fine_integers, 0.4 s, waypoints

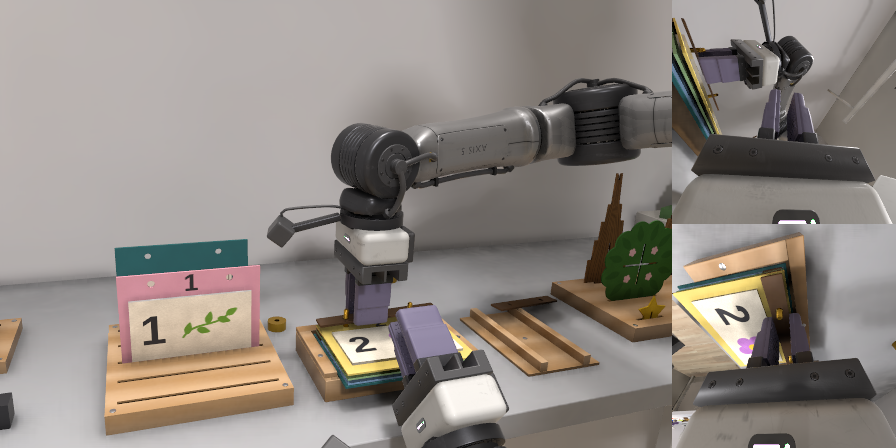R 524 -135 60, 0 0 -100, 79 -61 0, 17. L 417 -41 105, 66 -48 57, -46 34 82, 13. Base. Camera 212 406 343, 53 -80 -28, -83 -56 4
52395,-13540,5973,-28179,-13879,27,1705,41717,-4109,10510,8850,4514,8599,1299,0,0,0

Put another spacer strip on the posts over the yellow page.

52395,-13541,5673,-28179,-13878,30,2706,41735,-4117,10509,8852,4511,8601,1299,-1,3,1
